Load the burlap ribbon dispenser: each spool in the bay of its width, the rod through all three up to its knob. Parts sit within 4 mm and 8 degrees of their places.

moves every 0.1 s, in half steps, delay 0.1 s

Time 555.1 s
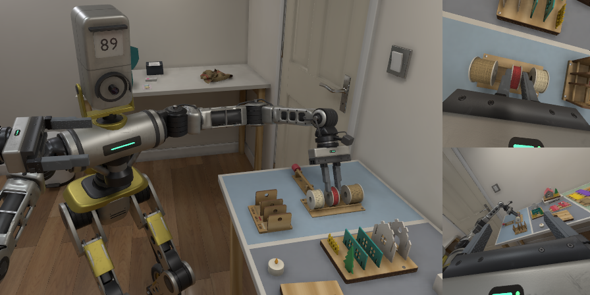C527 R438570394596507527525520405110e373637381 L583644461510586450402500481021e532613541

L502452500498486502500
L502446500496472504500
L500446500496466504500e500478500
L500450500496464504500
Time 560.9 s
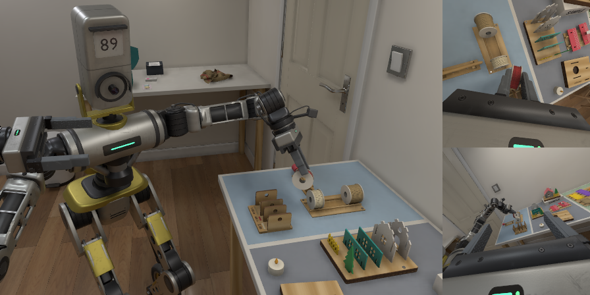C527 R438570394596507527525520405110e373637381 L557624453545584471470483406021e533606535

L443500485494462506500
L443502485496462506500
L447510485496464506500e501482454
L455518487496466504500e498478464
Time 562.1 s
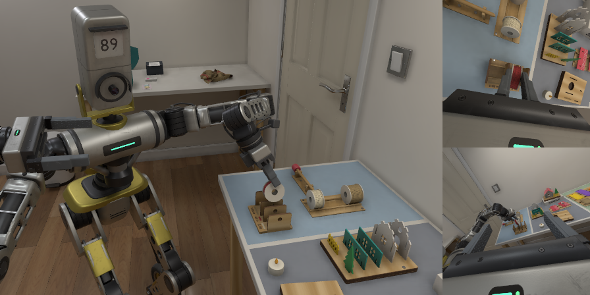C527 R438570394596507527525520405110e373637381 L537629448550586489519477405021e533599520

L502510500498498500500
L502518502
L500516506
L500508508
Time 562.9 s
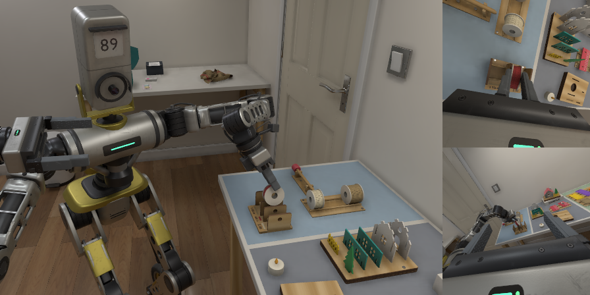C527 R438570394596507527525520405110e373637381 L538633448550586489519476405021e533601522

L503520486532500506500e491468447
L503522486532500506500e487464445
L500524492520500505500e490474467
L500524498e497490490
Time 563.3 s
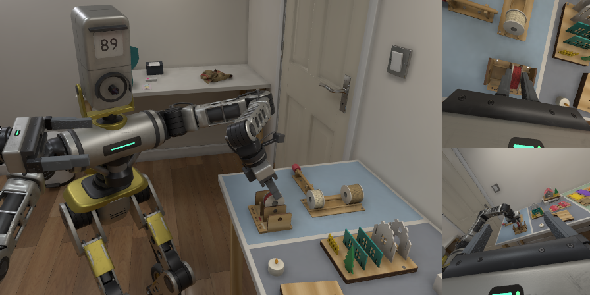C527 R438570394596507527525520405110e373637381 L538639446546588509520499402021e531594511

L500522500e500498500
L500518500e500500500
L500510500e498498498
hold
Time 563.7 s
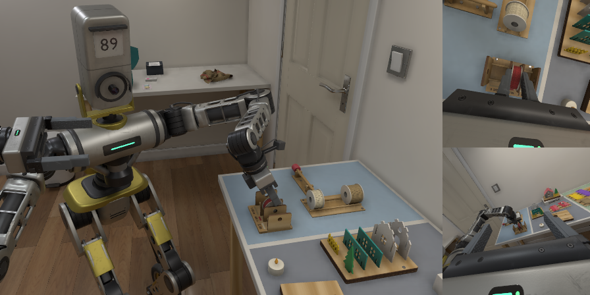C527 R438570394596507527525520405110e373637381 L538642446546588509520499402021e531593511

L500500500
hold
L500500500500500500513
hold
hold
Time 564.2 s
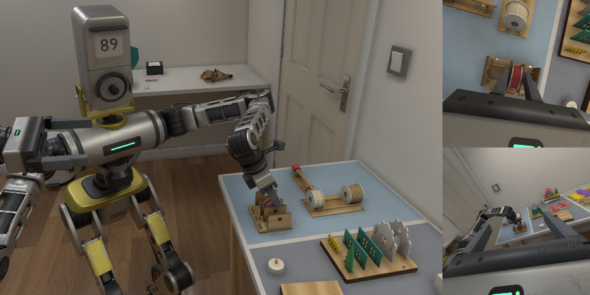C527 R438570394596507527525520405110e373637381 L538642446546588509520499402034e531593511

hold
L500498500
L500482500
L504464502500500500506
L516448509494502504500
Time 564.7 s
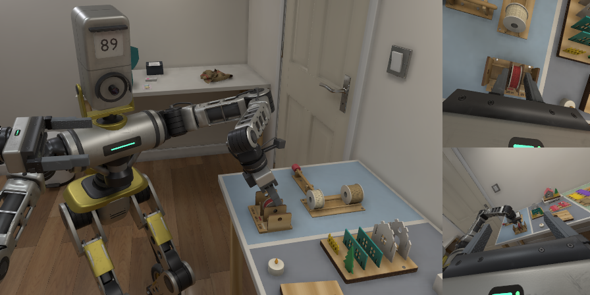C527 R438570394596507527525520405110e373637381 L538639446546588509520499402039e531592511

L533444520488502507512
L556464533479504513500
L572492542473504516512
L577506549469504518500
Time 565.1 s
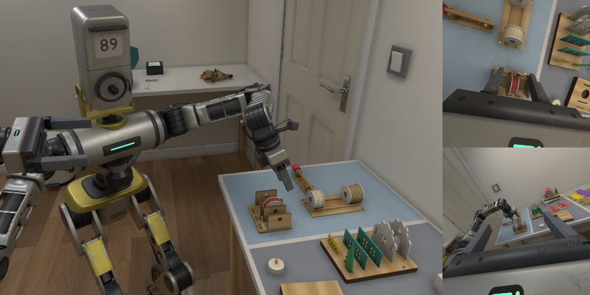C527 R438570394596507527525520405110e373637381 L549631452537593494518487403063e532594526

L577510549469504518509
L572520542473504516500
L562532532477504513500
L539536516486502507500
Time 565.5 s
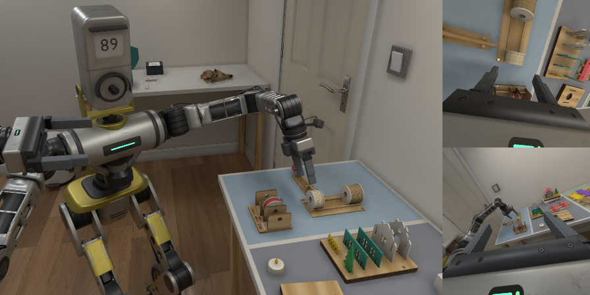C527 R438570394596507527525520405110e373637381 L563634460526594476518471406072e531601539

L520532505494500504500
L506520498
L502508500500500500500
hold
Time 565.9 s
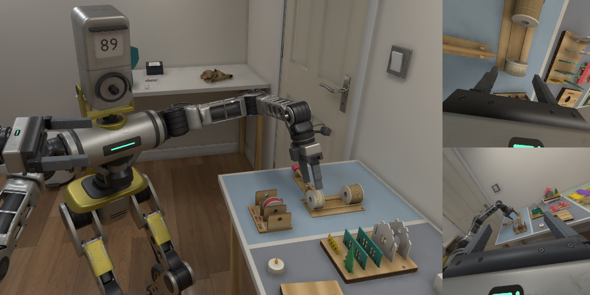C527 R438570394596507527525520405110e373637381 L568640462523593472518467407072e530604543

hold
hold
L502514494
L505530490
L509540488e502504494
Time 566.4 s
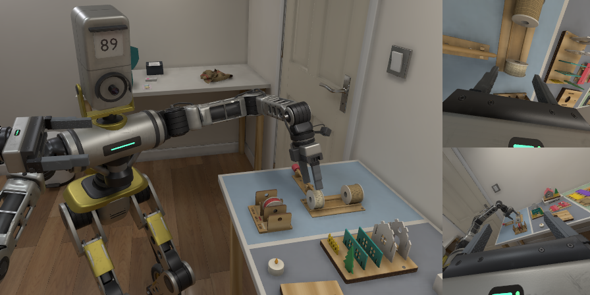C527 R438570394596507527525520405110e373637381 L568641461524593471518467407072e531605543

L511542487498502500500e502504494
L509536488e502500492
L506530492500500500500e502502492
L504516494
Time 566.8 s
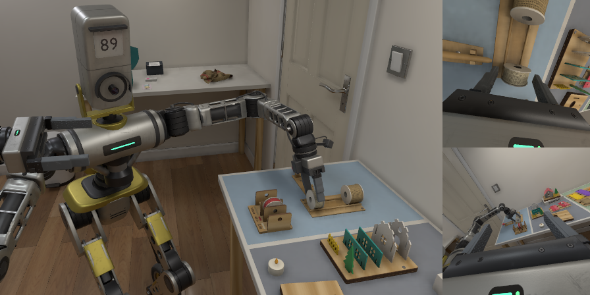C527 R438570394596507527525520405110e373637381 L570650459523593471518466407072e531605542

hold
hold
L500498500500500500494
hold
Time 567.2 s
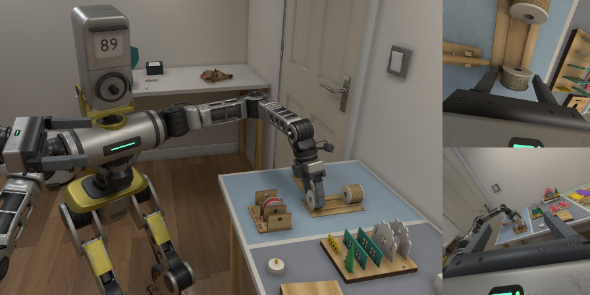C527 R438570394596507527525520405110e373637381 L570652458523593471518466408072e531606541

L500500500
L500500500500500500494
hold
L500500500500500500494
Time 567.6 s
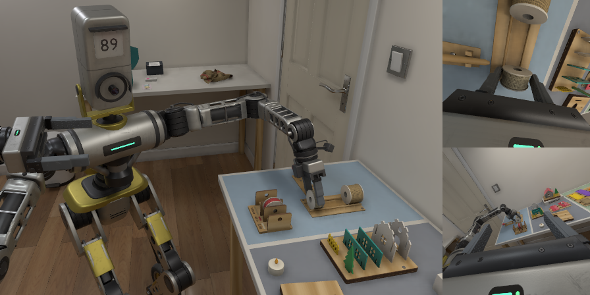C527 R438570394596507527525520405110e373637381 L570652458523593471518466407060e531606541

hold
L500500500500500500494
hold
hold
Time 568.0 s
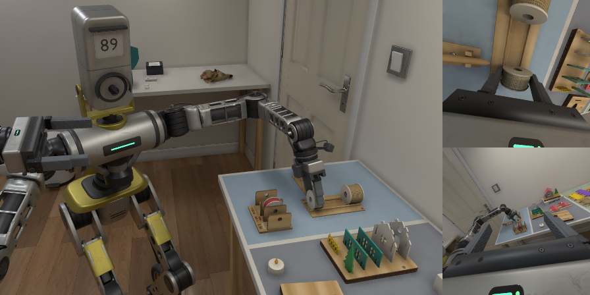C527 R438570394596507527525520405110e373637381 L570652458523593471518466408057e531606541

L500498500
L500484500
L500466500500502498500
L500454500504512494500
L500448502511522491500
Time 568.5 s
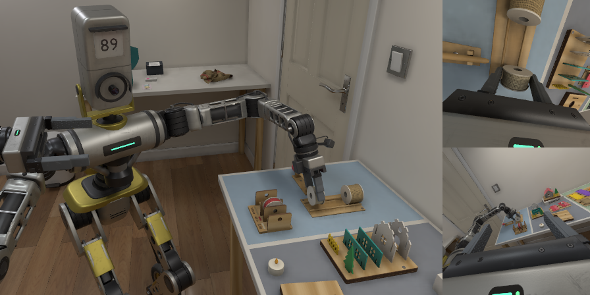C527 R438570394596507527525520405110e373637381 L570647458524593471516466407057e531605541

L500450500513528489500
L498452498513530487500
L496460498513530487500
L492466496513530487500
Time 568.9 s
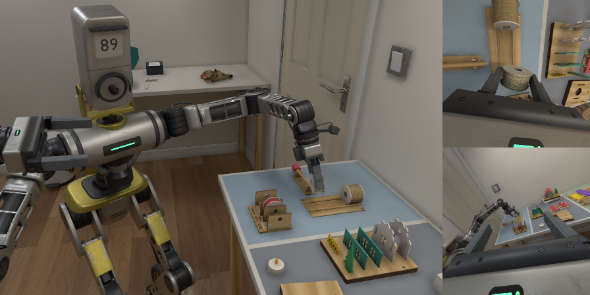C527 R438570394596507527525520405110e373637381 L570636458527593474493475403057e531602539

L487474489513530487500
L479482485513530487500
L473490482513532489500
L471494480513532489500
